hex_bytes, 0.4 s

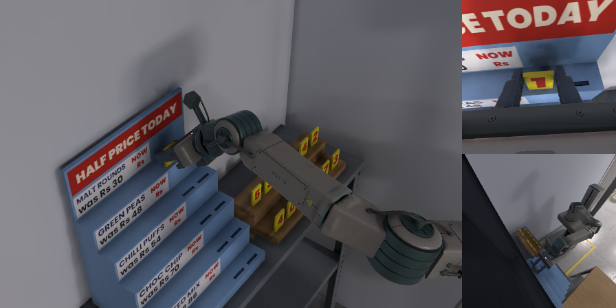R -127 819 966, -64 60 47, 59 0 80, 41. Camera 1121, 0 65 76, 100 0 0

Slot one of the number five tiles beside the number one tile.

7048535E6800800800955
